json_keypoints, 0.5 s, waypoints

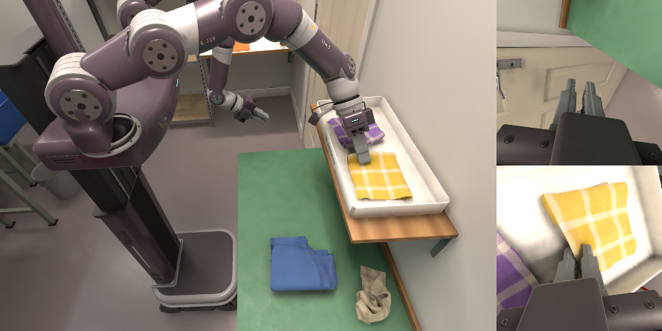R 636 -147 1141, 30 -50 -81, -17 -87 47, 11. L 403 266 968, 78 9 -62, -62 -7 -78, 13. Base. Camera 371 -630 1653, -4 68 -73, 100 -2 -7
{"right": {"points": [599.8, -87.4, 1238.1, 638.8, -133.5, 1133.3, 633.5, -160.6, 1147.9]}, "left": {"points": [309.9, 254.3, 1042.1, 393.1, 264.4, 954.7, 413.4, 266.6, 980.4]}, "base": [0.0, 0.0, 0.000]}

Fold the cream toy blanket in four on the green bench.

{"right": {"points": [599.8, -65.0, 1250.9, 639.1, -108.7, 1144.6, 632.7, -140.9, 1162.0]}, "left": {"points": [309.8, 254.0, 1042.1, 393.1, 264.2, 954.8, 413.3, 266.3, 980.5]}, "base": [0.0, 0.1, 0.000]}
